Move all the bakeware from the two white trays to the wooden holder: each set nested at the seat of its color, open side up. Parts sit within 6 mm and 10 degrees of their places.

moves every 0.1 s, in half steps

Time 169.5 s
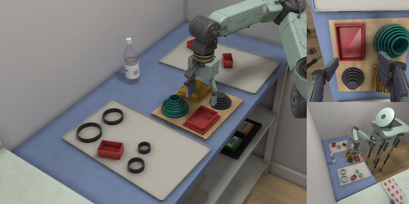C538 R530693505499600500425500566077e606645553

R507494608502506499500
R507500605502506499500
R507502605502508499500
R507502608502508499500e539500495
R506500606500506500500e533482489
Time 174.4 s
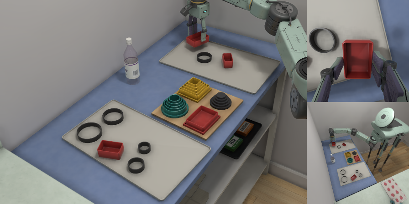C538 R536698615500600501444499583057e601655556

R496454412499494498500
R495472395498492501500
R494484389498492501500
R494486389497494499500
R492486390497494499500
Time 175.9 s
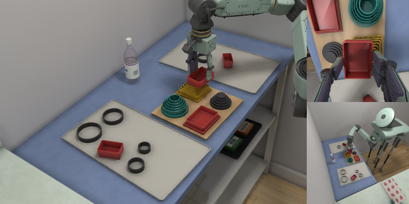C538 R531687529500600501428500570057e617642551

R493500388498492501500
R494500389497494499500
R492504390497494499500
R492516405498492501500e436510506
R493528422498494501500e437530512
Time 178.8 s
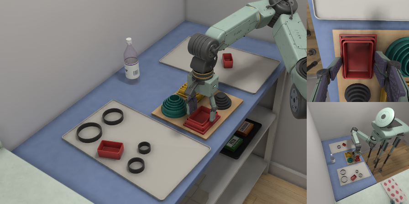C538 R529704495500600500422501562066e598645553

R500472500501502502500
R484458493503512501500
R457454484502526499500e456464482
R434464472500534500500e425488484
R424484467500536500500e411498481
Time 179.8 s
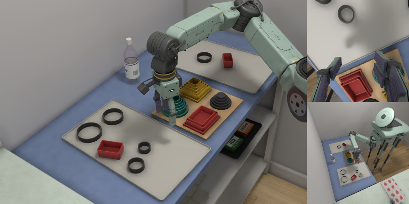C538 R498694482501600500463500593066e565641542

R416504464501538502500
R417504466501538502500e428510455
R414504466499536503500e427528456
R414506466499536503500e432522450
R417506466501536502500
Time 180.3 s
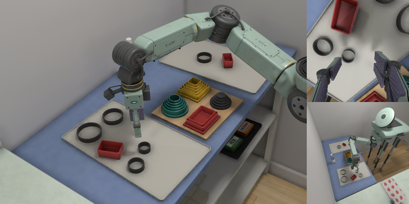C538 R475695472501600500497500600066e545643528

R418504465501536502500
R423504469499534503500
R433504475499528503500
R455504483502518503500
R473502490502510503500
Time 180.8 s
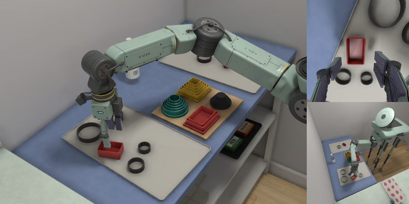C538 R457696465501600500523500597066e532645512

hold
hold
hold
hold
R500512500498500501492
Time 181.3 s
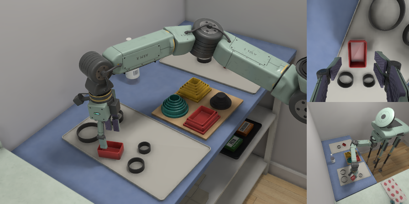C538 R455696464500600501526499597066e531645511

R500526500497500499500
R500536500
R500536500500498500500
R500528500
R500518500
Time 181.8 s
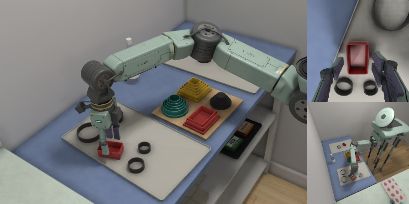C538 R455703464500600500525500597058e531648513

R500510500
hold
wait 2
R500500500500500500481
hold
hold
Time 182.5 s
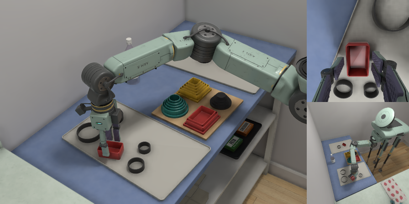C538 R455705464500600500525500597054e531649513

hold
hold
hold
hold
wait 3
R500490500
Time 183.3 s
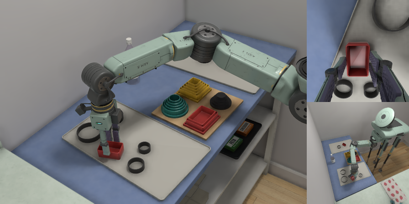C538 R455705464500600500525500597046e531649513

R500470500
R516454507500494500500
R541446517500482500500
R563454527500472500500
R578472532499466498500
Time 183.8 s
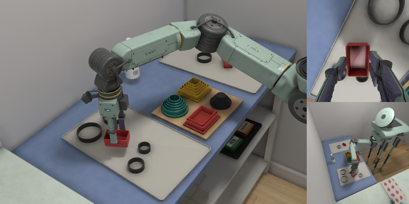C538 R463694467499600500514500599046e537643519

R582488535499464498500
R585494537499462498500
R584494536501462497500
R586494534501462497500
R586496534499462498500
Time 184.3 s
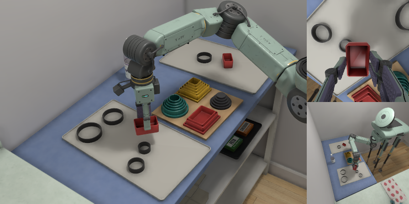C538 R486692477499600500479500598046e554642535

R584496536499462498500e565518550
R584494536501462497500e565520545
R584494536501462497500
R586496534499462498500
R587496536499460498500
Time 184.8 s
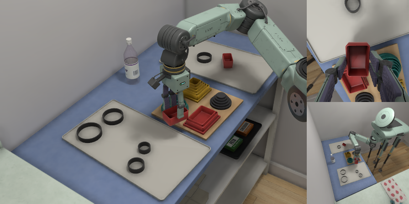C538 R509691486499600500446500584046e574647548

R584496536501462497500e586498527
R582500535501464497500e590494521
R565506526499470498500
R542514519499478498500e547514512
R522514510499486498500e527498502
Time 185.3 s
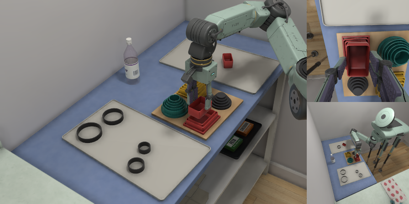C538 R527692494500600499424500564046e593649554

hold
hold
R500500500
hold
R500508500
R500522500503500501500
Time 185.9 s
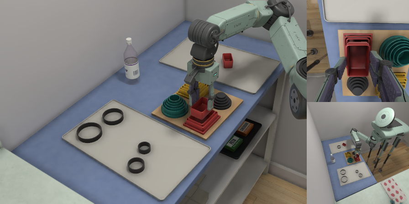C538 R529693495500600499422501563046e595649554

R502532499
R502532499
R500528500
R498520501
R500514500
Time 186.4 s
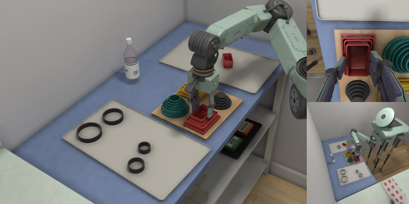C538 R529701495500600500422500563046e595652555

hold
hold
hold
R500500500500502500510
R500500500500502500509
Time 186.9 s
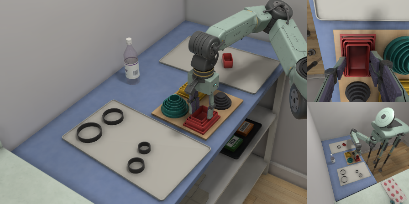C538 R529702495500600500423500563050e595652555

R500500500500500500500
hold
hold
hold
R501490502
R502472503499498498500
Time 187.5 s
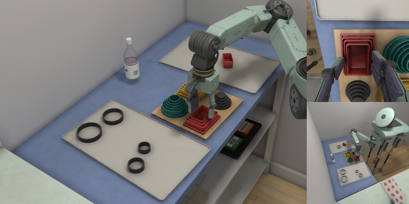C538 R529700495500600500422500563055e595652555

R510464524499494498500
R523466558500486500500e564492501
R534472587500480500500e593492500
R540480597500480500500e604490494
R538488598500480500500e598490488
